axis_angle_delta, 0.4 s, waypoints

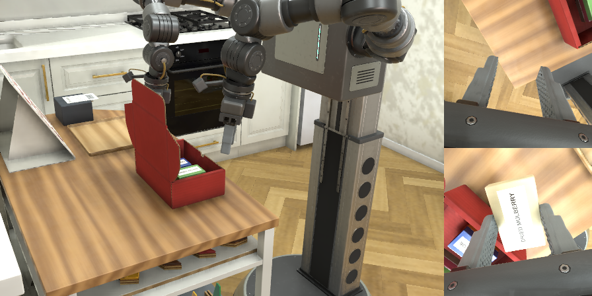R 519 -193 115, 10 -7 -99, -55 -84 0, 49. L 522 205 202, 10 -11 -99, -69 -72 1, 45. Base. Camera 1123 1066 657, -51 -76 -41, -83 56 1

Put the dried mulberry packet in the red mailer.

right position: -0.7 10.7 -0.2; rotation: 0.01 0.00 1.00 27.8; gripper: 3.9
left position: 0.0 0.0 0.0
base: 0.0 0.0 0.0
